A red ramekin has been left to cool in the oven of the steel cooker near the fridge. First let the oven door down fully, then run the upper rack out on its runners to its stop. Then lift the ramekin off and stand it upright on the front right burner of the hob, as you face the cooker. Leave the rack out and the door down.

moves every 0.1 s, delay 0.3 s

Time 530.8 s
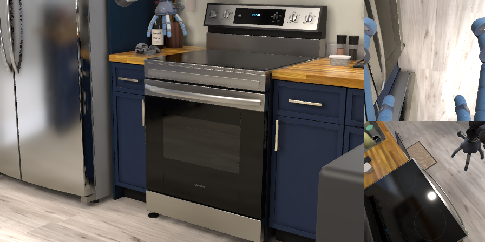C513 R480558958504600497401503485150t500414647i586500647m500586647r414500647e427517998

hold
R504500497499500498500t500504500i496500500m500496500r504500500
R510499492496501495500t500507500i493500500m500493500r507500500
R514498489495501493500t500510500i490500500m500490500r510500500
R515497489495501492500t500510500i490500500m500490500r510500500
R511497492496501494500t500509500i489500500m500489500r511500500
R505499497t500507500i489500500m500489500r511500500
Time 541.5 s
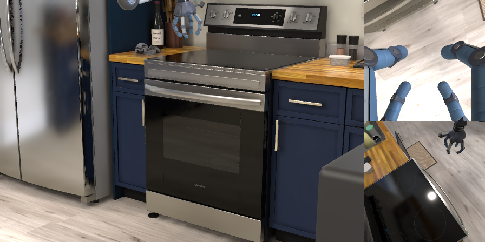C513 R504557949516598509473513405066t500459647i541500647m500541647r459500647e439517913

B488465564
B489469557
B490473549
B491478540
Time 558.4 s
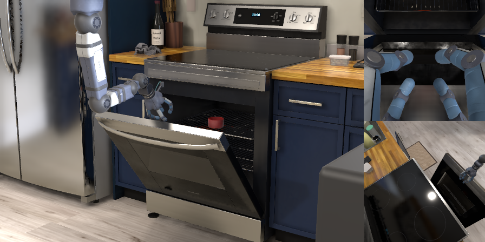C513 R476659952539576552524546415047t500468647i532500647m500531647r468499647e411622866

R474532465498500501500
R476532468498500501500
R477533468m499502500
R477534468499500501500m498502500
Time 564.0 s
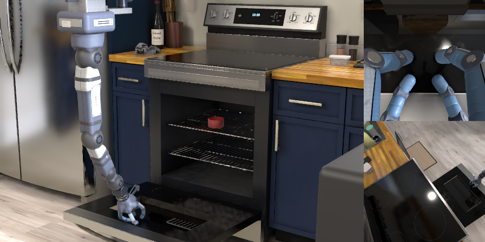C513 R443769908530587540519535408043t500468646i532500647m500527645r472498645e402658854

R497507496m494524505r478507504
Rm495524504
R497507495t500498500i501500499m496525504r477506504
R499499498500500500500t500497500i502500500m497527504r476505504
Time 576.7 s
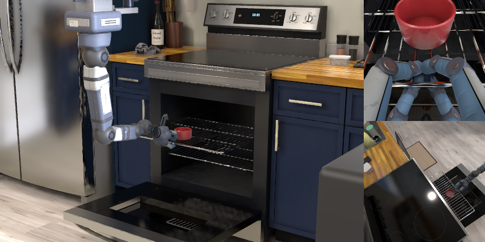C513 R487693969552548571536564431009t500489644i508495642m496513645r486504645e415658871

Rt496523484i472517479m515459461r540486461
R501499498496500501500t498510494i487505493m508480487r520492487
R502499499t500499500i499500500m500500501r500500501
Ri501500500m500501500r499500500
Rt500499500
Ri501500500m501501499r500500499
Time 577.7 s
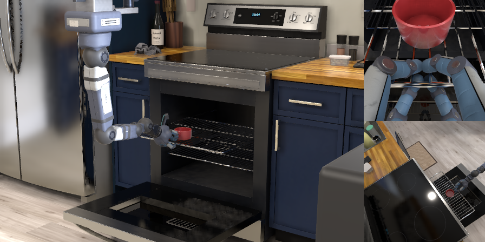C513 R487693969551550569535562429014t500486645i511495643m494516646r483504646e415657872

Rt500485502i518503503r485496501
Rt500486501i516502502m502512501r488498501
Rt500487500i515501501m501510501r490499501
Rt500487500i514501500m500511500r489500500
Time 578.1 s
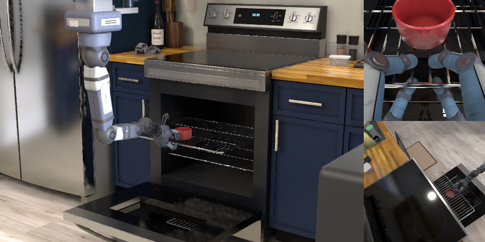C513 R487693969551550569535562429044t500471646i526498646m499531646r469501646e415657872

Rt500488500i513501500m500512500r488500500
R501500501t500488500i513501500m500512500r488500500 B499500500
R503500504t500489500i513500500m500512500r488500500 B496500500
R505500506t500488500i513500500m500512500r488500500 B492500500
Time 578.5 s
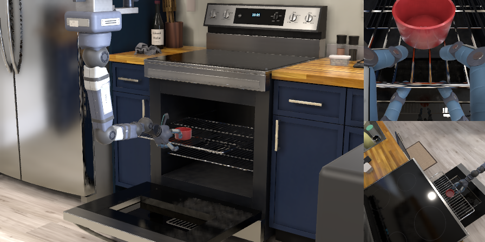C513 R487693969551550569535562429068t500457647i541499647m500541646r458500646e415657872

R505500507t500488500i512500500m500512500r488500500 B490500500
R504500506t500488500i512500500m500512500r488500500 B490499500
R504500506t500491500i510500500m500511500r489500500 B492499500
R503500503i507500500
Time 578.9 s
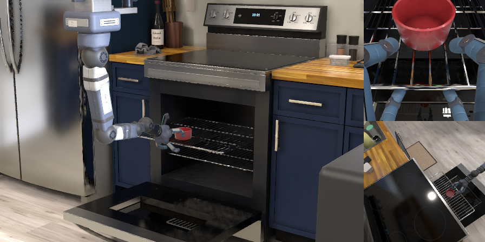C513 R487693969551551569535562429100t500441647i558500647m500557647r443500647e415657872

hold
hold
hold
hold
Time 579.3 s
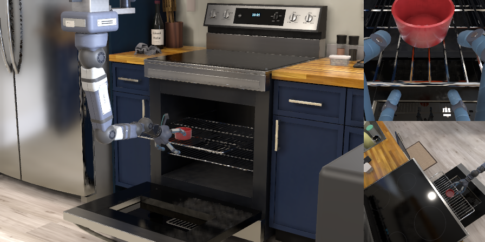C513 R487693969551550569535562429119t500433647i567500647m500567647r433500647e415657872

R500500500
hold
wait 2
R495497493498499499500
R490493487495497498500
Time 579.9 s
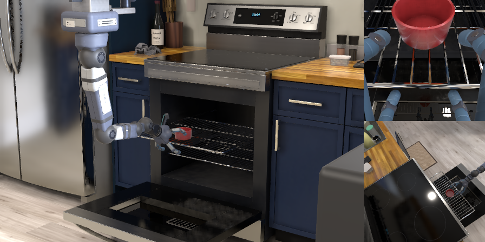C513 R488692969551550569535562429119t500432647i567500647m500568647r432500647e415657872

R491489488493495495500
R497483495493493491500
R501479502492492488500
R503479504492491488500
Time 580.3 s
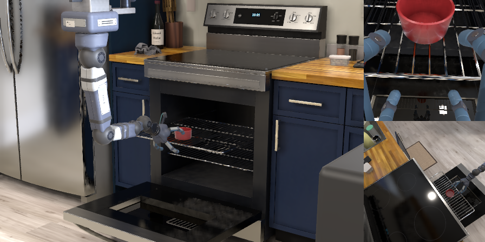C513 R485690965550553568541555427119t500432647i567500647m500568647r432500647e413657868

R503481504492491488500
R503483503491492489500
R502488505490491490500
R503493506490491490500
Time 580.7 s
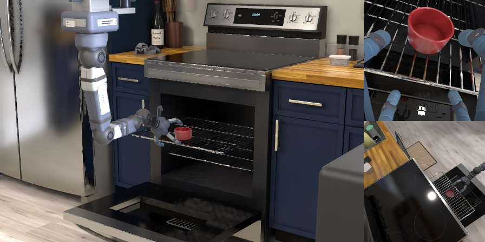C513 R485681966551552569559537428119t500432647i567500647m500568647r432500647e414657870

R505495505490491490500
R504497504489491491500
R504498505489491491500
R503499506489491492500
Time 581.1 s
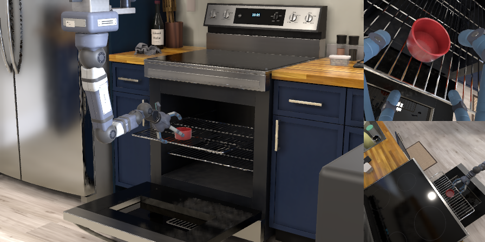C513 R487677968550555567573516433119t500432647i567500647m500568647r432500647e416656873

R503500505489490492500
R503500505489490492500
R504500504489490492500
R503499505489490493500
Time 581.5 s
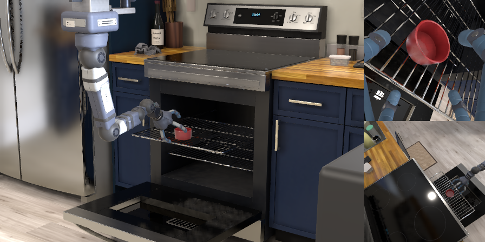C513 R488676970548560565583495444119t500432647i568500647m500568647r432500647e420655877

R503500505488490494500
R503500505488490494500
R503500505488490494500
R503500505488489495500
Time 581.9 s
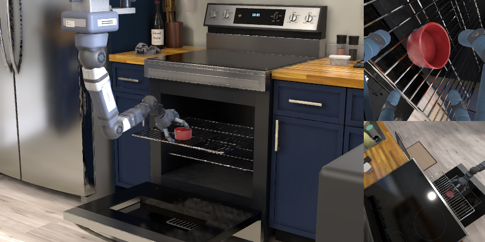C513 R490676972545566561589477460119t500432647i568500647m500568647r432500647e423653882

R504500505488489496500
R504500504488489496500
R503501504489489497500
R502501504490490497500
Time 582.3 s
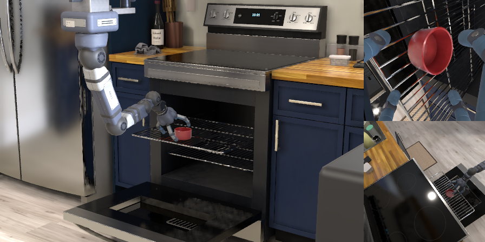C513 R491677974541573555591464481119t500432647i568500647m500568647r432500647e427651888

R503500503492492497500
R501500502495495499500
R500500500498498500500
hold
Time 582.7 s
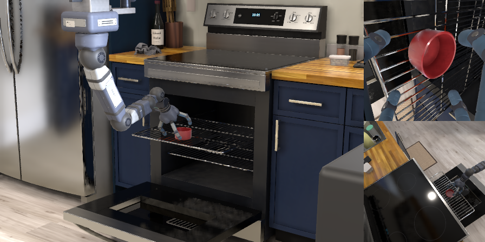C513 R492677976537579549591458501119t500432647i568500647m500568647r432500647e431647893

hold
R500500501500500500500
hold
R501500501499500500500t500504500i499500500m500498500r502500500
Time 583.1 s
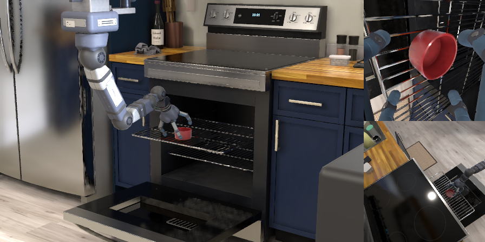C513 R492677975536580549591458503119t500432647i568500647m500568647r432500647e432647894

R504502505497500502500t500505500i496500500m500495500r505500500
R508504511495500503500t500505500
R513505516493500505500i496500500m500496500r504500500
R513507518492500506500t500501500i496500500m500496500r504500500
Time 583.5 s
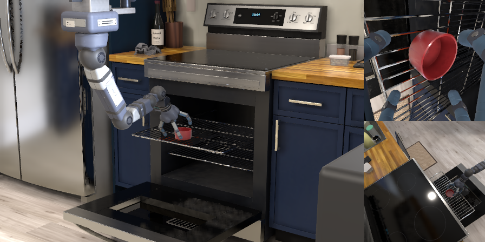C513 R493678976535581547591459504115t500435647i567500647m500566647r434500647e433646896

R512509514492500506500t500507500i487500500m500487500r514500500
R507510509492500506500t500499500i498500500m500498500r502500500
R504509505493501505500t500502500i498500500m500498500r502500500
R502507504495500504500t500498500i498500500m500499500r501500500
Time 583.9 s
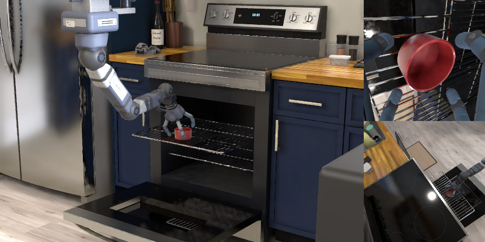C513 R498681983528589537594467508105t500439647i561500647m500560647r440500647e441635907

R501504502t500505500i490500499m500491499r509500499
Rt500501500i500500499m500501500r499500500
Rt500502500i501500500m500501500r499500500
Rt500501500i498500500m500498500r502500500
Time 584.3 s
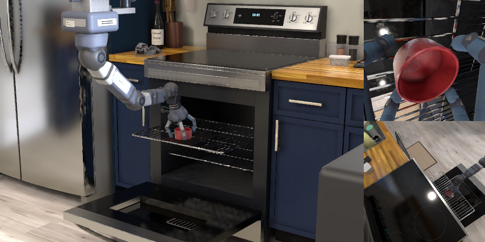C513 R499685985522593530596473511099t500440647i555500647m500555647r445500646e445628912

Rt500504500i495500500m500495500r505500500
Rt500505500i495500500
Rt500505500i495500500m500495500r505500500
Rt500505500i495500500m500495500r505500500
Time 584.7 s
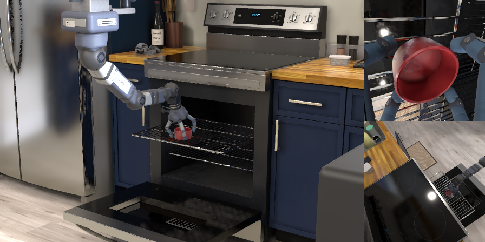C513 R499685985522593530596473511094t500443647i553500646m500553646r447500646e445628912

Rt500505500i500500501m500499500r501500500
Rt500505500i501500500m500501500r499500500
Rt500501500m500501500
Rt500506499i488500499m500488499r511500499
Rt500513497i478500496m500476495r522500496
Rt500520495i470500492m500468491r530500492
Rm500471492
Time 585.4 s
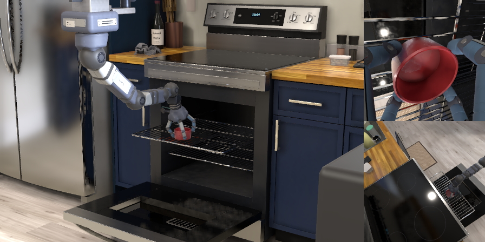C513 R499685985522593530596473511085t500450647i550500647m500551647r449500646e445628912

Ri473501493r529501493
hold
hold
R500494500
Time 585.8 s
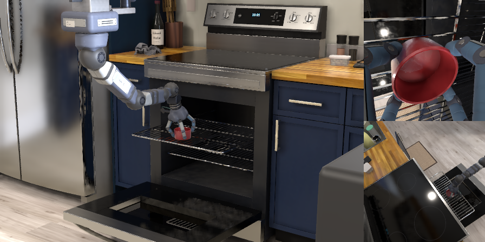C513 R499685985522593530596473511080t500452646i548499646m500548646r451499646e445628912

R500488500
R500485500
R500487500
R500492500
hold
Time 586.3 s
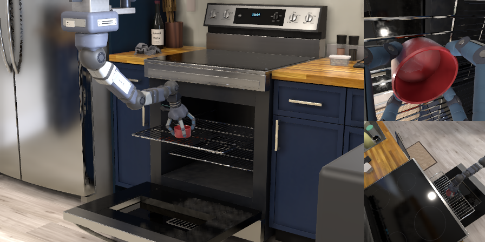C513 R499680984522593530596473511080t500452646i548499646m500548646r451499646e445628912

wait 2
R500499500
R500497500i473502493m499472493r529502492e499496501
R500494500e499492501
R500490500e500489501
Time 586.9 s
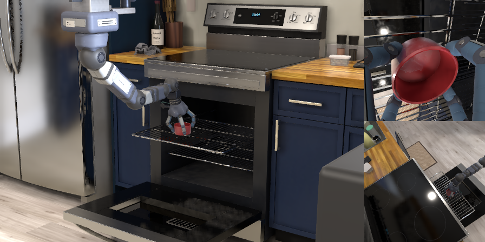C513 R499678984522593530596473511080t500452646i548499646m500548646r451499646e445628912

R500486500e500487501
R500483500e500483501
R500480500e500480501
R500478500e500479501
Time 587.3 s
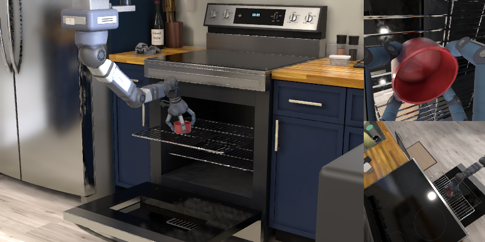C513 R499675984522593530596473511080t500452646i548500646m500548646r451500646e445623912

R500475500e500479501
R500475500e500479501
R500478500e500479501
R500479500e500479501
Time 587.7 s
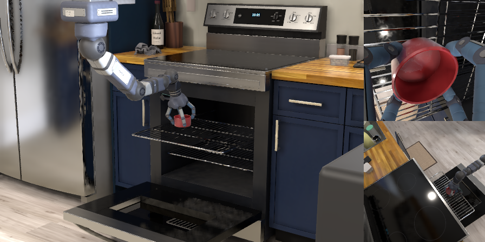C513 R499665984522593530596473511080t500452646i548500646m500548646r451500646e445614912

R500480500e500479501
R500479500e500479500
R500479500e500478500
R501477500e500478501
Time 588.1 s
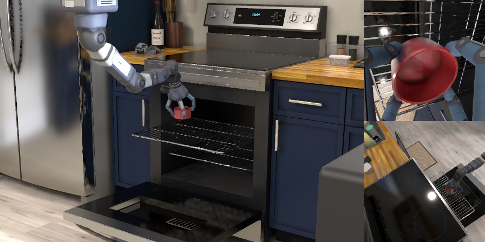C513 R499655984522593530596473511080t500452646i548500646m500548646r451500646e445605912

R501479500e500479501
R500480500e500480500
R500480500e500479500
R500478500e500478501
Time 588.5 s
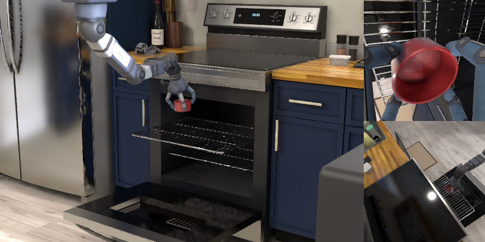C513 R499645984523593530596473511080t500452646i548500646m500548646r451500646e445595912

R500478500e500478501
R500479500i473503493m499472493r529503492e500478501
R500478500e500478501
R500478500e500479501
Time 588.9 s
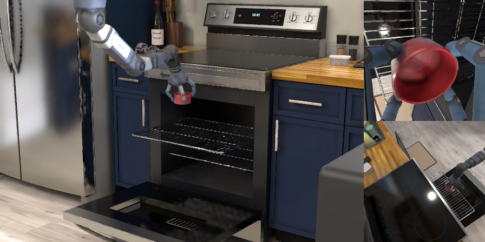C513 R499636984522593530596473511080t500452646i548500646m500548646r451500646e445586912

R500479500e500479501
R500480500e500479500
R500479500e500479501
R500480500e500479500
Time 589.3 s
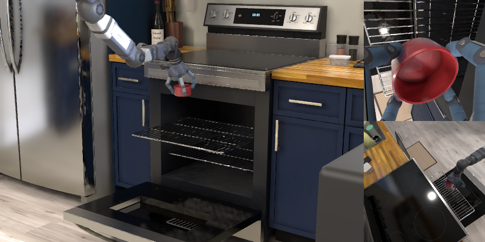C513 R499627984522593530596473511080t500452646i548500646m500548646r451500646e445576912

R500478500e500478501
R500477500e500478501
R500478500e500479501
R500480500e500479500
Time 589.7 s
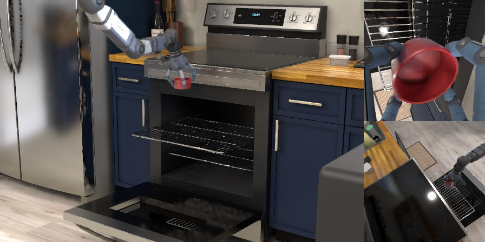C513 R499618984522593530596473511080t500452646i548500646m500548646r451500646e445567912

R500479500e500479500
R500479500e500479501
R500479500e500479501
R500479500e500479501
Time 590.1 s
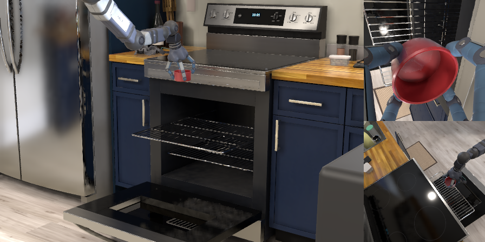C513 R499608984522593530596473511080t500452646i548500646m500548646r451500646e445557912

R500479500e500479501
R500479500e500479501
R500479500e500479501
R500481500e500479500
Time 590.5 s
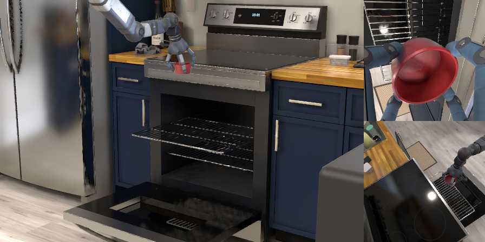C513 R499598984522593530596473511080t500452646i548500646m500548646r451500646e445548912

R500484500r529504492e500479500
R500488500e500484500
R500492500e500490500
R500495499e500496500
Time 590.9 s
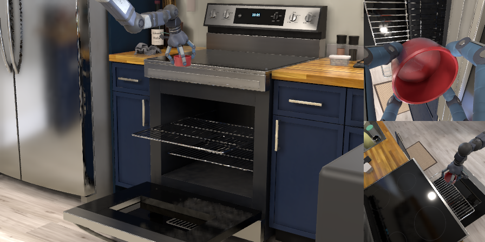C513 R499590985522593530596473511080t500452646i548500646m500548646r451500646e445539912

hold
R500499500
hold
hold
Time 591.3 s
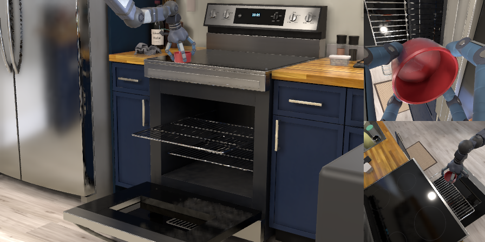C513 R499587984522593530596473511080t500452646i548500646m500548646r451500646e445536912

B501500500
B508499497
B518499493
B529498489
B539497485
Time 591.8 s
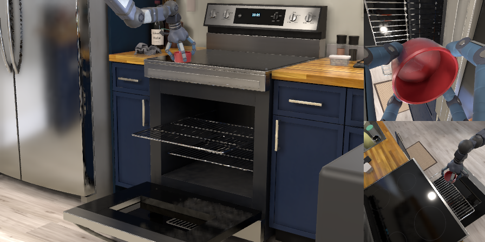C513 R500587985522593530596474510080t500452646i548500646m500548646r451500646e446536913

B548496481
B555495478
B560495477
B564494476
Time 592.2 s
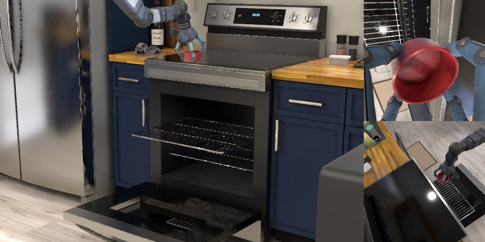C513 R517587992524593529596473506080t500452646i548500646m500548646r451500646e460536923

B565494475
B564494475
B560495476
B556495478
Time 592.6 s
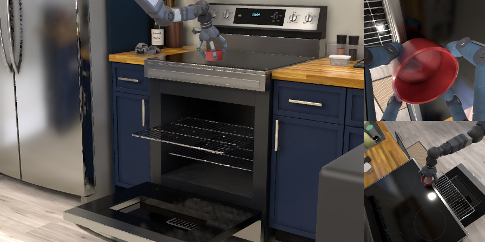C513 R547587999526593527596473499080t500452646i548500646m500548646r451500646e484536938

Rt500517497m499471493r530503492 B550496481
B542497484
B532497487
B521498491
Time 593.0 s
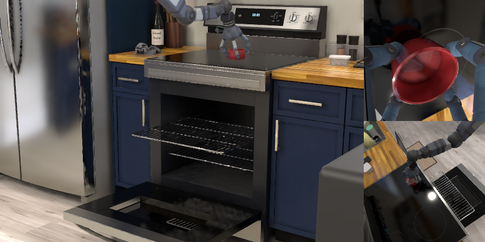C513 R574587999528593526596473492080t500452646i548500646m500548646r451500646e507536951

B510499496
hold
hold
hold
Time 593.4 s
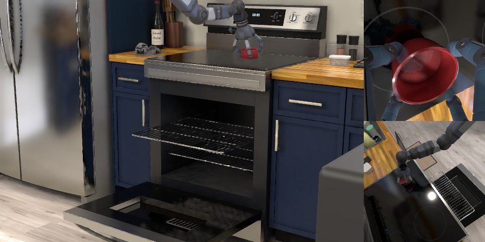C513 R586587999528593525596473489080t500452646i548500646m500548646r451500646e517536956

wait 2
R500501500
R499503499
R499504498
R499505498i474503493m499470492
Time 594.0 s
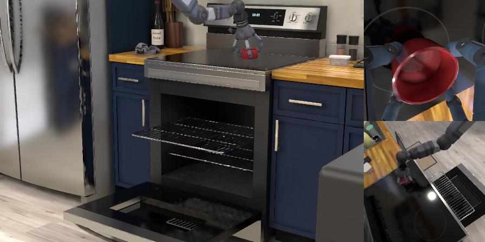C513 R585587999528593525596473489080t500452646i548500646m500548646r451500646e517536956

R499505498
R499505498
R500504498
R499504499
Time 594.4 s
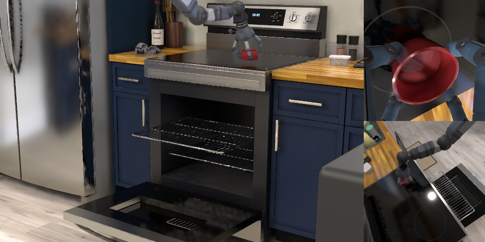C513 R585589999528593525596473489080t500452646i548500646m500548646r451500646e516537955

R499504499
R499505499
R500505499
R500505499
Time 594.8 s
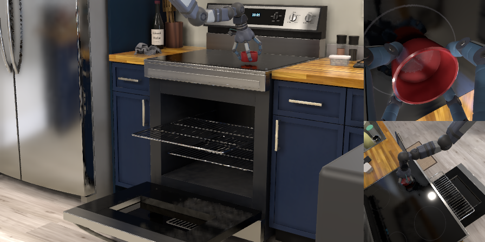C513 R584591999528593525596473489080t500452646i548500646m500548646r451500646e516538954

R500504500
R500505500
R500505500i474503494m499471493r530504492
R500500500
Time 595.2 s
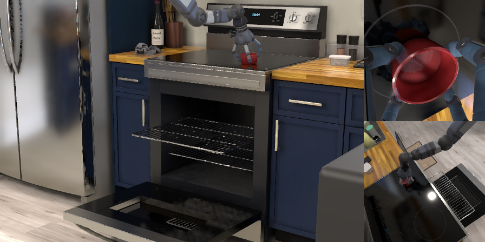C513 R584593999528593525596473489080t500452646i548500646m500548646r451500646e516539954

R499499500
hold
hold
hold
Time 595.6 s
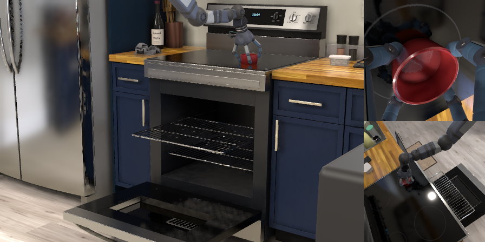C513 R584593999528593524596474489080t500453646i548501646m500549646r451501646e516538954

hold
R500499500t499514497i478502495m499474494r526503493
R500498500t500506499i491501499m500489499r511501498
Rt500499500i500500501m500500501r500500501
Ri501500500m500501500r499500500
Rt500499500
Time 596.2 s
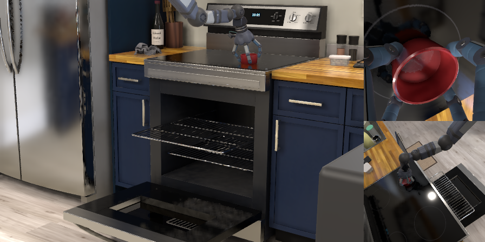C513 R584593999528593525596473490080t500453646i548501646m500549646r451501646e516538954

R500499500i500500499m500500499r500500499
R499494499502501498500t500498500i502500500m500501500r499500500
R497489498505501495500t500493500i506500500m500505500r494500500
R493485494507500491500t500490500i509500500m500509500r491500500
